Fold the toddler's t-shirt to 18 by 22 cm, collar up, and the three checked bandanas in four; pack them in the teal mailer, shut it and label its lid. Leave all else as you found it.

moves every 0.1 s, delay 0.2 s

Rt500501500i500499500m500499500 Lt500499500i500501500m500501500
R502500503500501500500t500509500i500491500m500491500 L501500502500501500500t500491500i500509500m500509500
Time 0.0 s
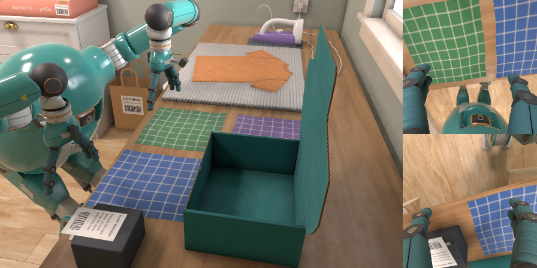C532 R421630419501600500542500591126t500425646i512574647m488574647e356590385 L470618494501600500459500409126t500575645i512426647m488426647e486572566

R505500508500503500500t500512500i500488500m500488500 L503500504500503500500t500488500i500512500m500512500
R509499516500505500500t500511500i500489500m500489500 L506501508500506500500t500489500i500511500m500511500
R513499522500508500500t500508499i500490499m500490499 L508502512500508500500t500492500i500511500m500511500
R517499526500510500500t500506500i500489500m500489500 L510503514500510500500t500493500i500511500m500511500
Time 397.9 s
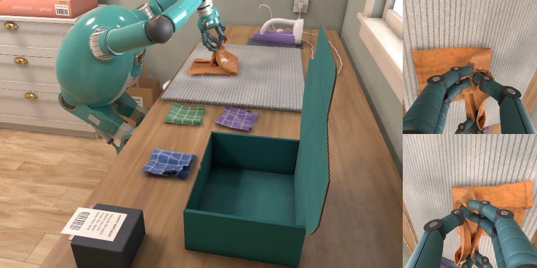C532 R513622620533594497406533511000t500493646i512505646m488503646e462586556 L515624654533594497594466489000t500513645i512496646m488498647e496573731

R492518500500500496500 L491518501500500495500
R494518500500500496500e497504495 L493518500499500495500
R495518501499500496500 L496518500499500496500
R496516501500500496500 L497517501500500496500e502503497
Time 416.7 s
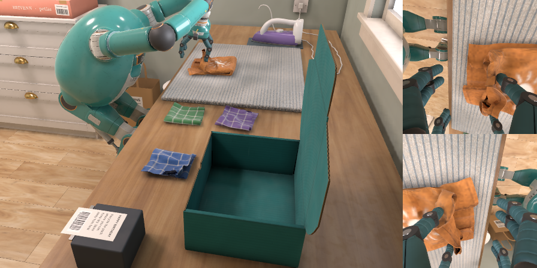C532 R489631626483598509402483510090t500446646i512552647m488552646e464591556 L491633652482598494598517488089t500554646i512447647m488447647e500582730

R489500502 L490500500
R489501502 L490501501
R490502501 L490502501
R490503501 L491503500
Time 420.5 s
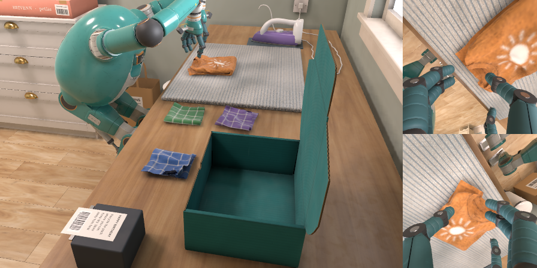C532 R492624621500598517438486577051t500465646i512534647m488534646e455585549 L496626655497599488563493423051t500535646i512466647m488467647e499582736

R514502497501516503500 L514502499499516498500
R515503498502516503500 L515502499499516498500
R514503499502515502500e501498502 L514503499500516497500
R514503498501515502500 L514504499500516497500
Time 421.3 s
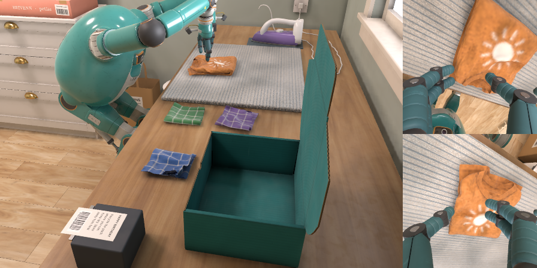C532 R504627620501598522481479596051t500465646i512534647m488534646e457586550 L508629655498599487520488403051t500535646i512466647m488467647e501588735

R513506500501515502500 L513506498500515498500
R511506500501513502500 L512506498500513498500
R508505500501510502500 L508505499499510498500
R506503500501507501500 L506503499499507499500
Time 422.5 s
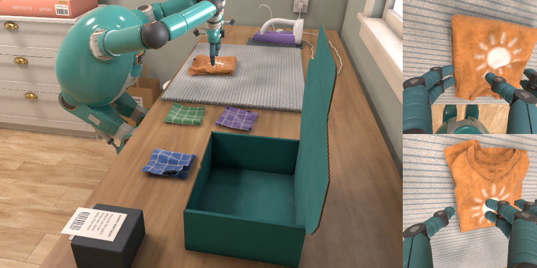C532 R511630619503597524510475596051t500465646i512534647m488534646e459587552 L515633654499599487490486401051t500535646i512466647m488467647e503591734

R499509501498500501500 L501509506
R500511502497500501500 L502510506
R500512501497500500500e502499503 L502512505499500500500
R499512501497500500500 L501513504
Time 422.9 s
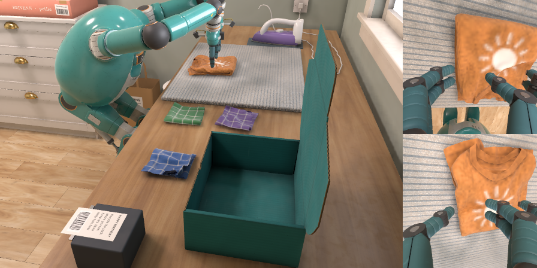C532 R511634620502598521510479597051t500465646i512534647m488534646e460588553 L516636656499599486490486402051t500535646i512466647m488467647e502593737

R499511501498500500500 L501512503499500500500
R500512502 L501512501
R501513501 L500513500
R500512501 L500512499
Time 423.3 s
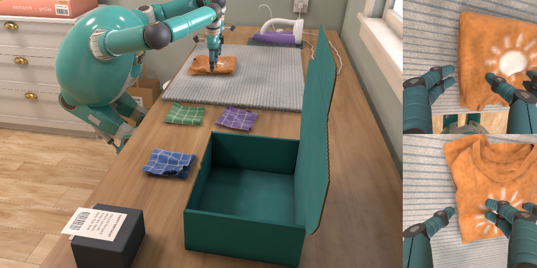C532 R511639620502598518510482598051t500465646i512534647m488534646e461589553 L517642657499599484490484402051t500535646i512466647m488467647e502596739

R500511502 L499511498
R500508502 L499509498
R500506501499500500500 L500506499
R500503500 L500503499
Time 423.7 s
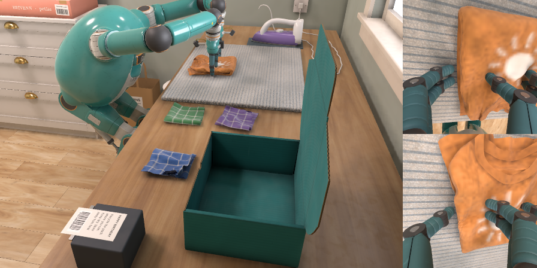C532 R511644621502598518510482598051t500465646i512534647m488534646e462591553 L516646657499599484490484402051t500535646i512466647m488467647e503598739

R500502500
Lm500499500
hold
hold
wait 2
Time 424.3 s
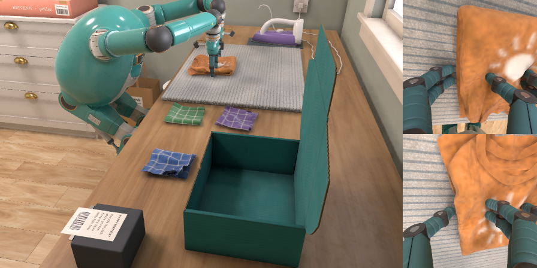C532 R511644621502598517510483598051t500465645i512534647m488534646e462591553 L516647656499599484490484402052t500535646i512466646m488466647e503599739

hold
Rt500499500
Lm500499501
hold
Li500501501
R500502500502500500500 L500503500499500501500
R500503500503500500500 L500503501498500501500
R500503500504500500500 L500503501497500500500
R500504500504500500500 L499504501496500500500
R500505500503500500500
hold
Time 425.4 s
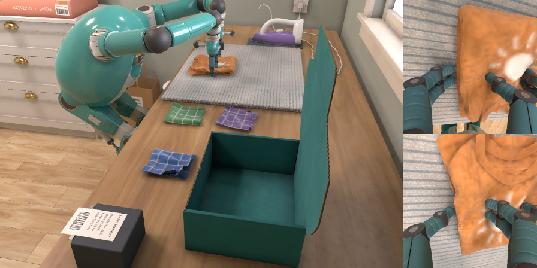C532 R511644621503598521510479597052t500465645i512534647m488534646e461592552 L516646657499598481490481402051t500535646i512466647m488467647e502599741

Lt500500499m500498500
Li500499500
Ri500499500m500499500 Li500501500m500499500
R500505502502500501500t500509501i500495500m500495500 L500505499498500501500t500491500i500505500m500504500
R500505503504500501500t500510500 L499504497497500502500t500490501
R500505504504499500500t500506500i500495500m500495500 L499505496497500501500t500495500i500505500
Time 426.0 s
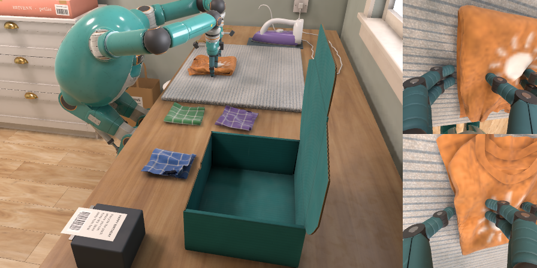C532 R511644621503598522510478597050t500466645i512532647m488533646e461592552 L516646657499598480490480403049t500534645i512467646m488467646e502599742

R501505503504499500500t500505500i500495500m500495500 L500504496496500501500t500496500i500505500m500504500
R501504503505500500500i500495500m500495500 L500504497496500501500i500504500m500504500
R501504504505501500500t500505499i500495499m500496499 L500504497496500501500i500504500
R500504504505500500500t500516495i500487496m500487496 L500504496495500501500m500504501
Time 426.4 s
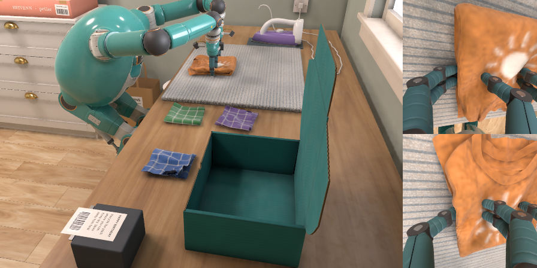C532 R511644622503596527509473596035t500475645i512527647m488527646e460594551 L516646656498597475490475404036t500526645i512473646m488472646e502600743

R500504503504500500500t500524491i500480494m500481494 L500504497496500501500t500495499i500503500m500503500
R500502501503500500500t500517494i500486496m500486496 L500504498497500500500t500484495i500511497m500510498
Rt500506499i500493499m500493499 Lt500477491i500516495m500515495
Rt500499502i500498501m500497501 Lt500485495i500511497m500511498
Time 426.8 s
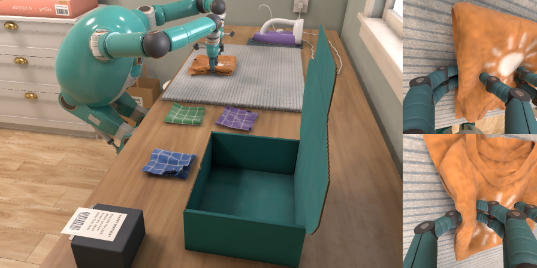C532 R511645624503595532509468594005t500492640i512514643m488515643e459595549 L516647654497596471491471405025t500520644i512479645m488478645e502602744

Rt500497503i500499501m500499501 Lt500495499i500504500m500504500
Rt500496503i500499501m500499501 Lt500500502i500500502m500499502
Ri500500501 Lt500501502i500499502m500498502
Rt500497502m500500501 Lt500502502i500498502m500497502
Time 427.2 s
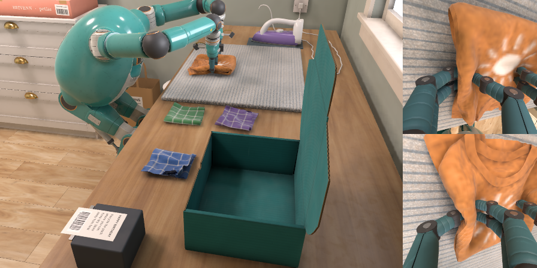C532 R511645623503595532509468594010t500488643i512515645m488516645e459595549 L516647654497595470491470405008t500512642i512487644m488486644e502602744

Lm500499501
Lm500499501
Lt500501501
Rt500499500
Rt500501500i500498500m500498500 Lt500498500i500501500m500501500
Rt500511496i500491497m500491497 Lt500488495i500509497m500507497
R501501500t500521490i500483493m500483493 Lt500478489i500517493m500516494
Rt500526485i500478490m500478490 Lt500473484i500521490m500520491
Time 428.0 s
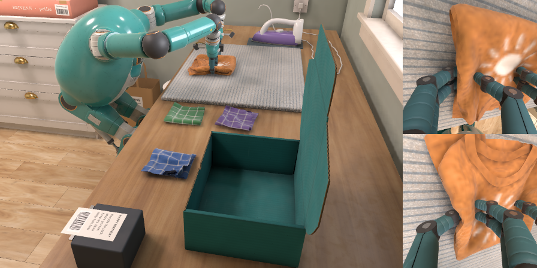C532 R511645623503595532509468594012t500486644i512515646m488515646e459595549 L516647654497595470491470405012t500514644i512485646m488485646e501602745

Rt500523486i500478490m500478490 Lm500518492
Lt500475485i500518492
Rm500478490
hold
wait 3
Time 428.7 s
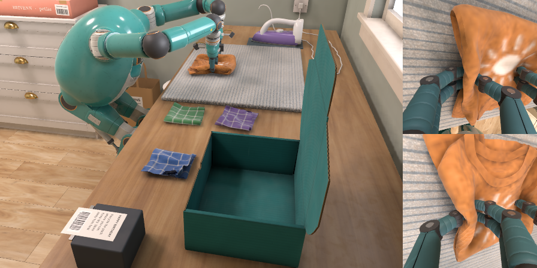C532 R511645624503595533509467594003t500492642i512512645m488513645e459595549 L516647654497595470491470405003t500510643i512491644m488490644e502602745

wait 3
R500499499 L501498501
R500496499 L501495501501500500500
R500492499499500500500 L500491500e500493497
R500489499e499491502 L500488500501500500500e499490498
R500486499499500500500 L500486501502500500500t500475485
R501485499 L500486500
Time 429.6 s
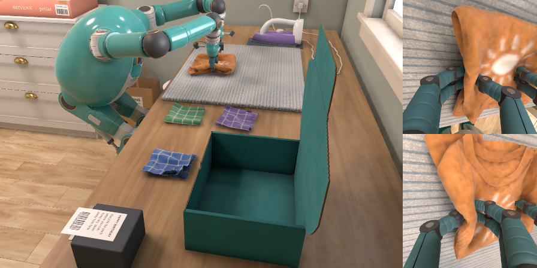C532 R511642624503595532509468594003t500492642i512512645m488513645e459593550 L516645654497596471491470405002t500510643i512491644m488490644e501599744

R501486500 L500486500
R500488500 L500487500501500500500
R500490500 L500490500
R500493499 L500493500
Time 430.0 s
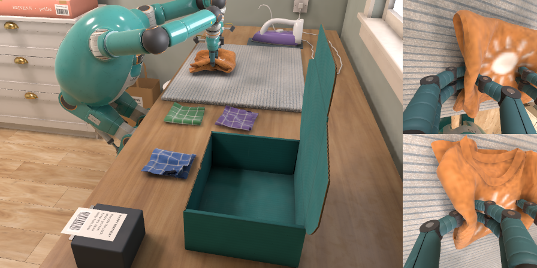C532 R511636623503595531509469595003t500492642i512512645m488513645e459591551 L516639654497596472491472404002t500510643i512491644m488490644e501596742

R500496500
hold
hold
hold
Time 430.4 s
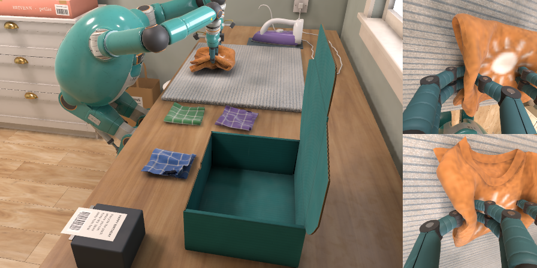C532 R511634624503595531509469594003t500492642i512512645m488513645e459590551 L516636654497596473491473404002t500510643i512491644m488490644e501596742

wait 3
R500498500 L499497500
R500495501 L499495499
R500492502499500500500 L500492497501500500500
R501490503 L500489496
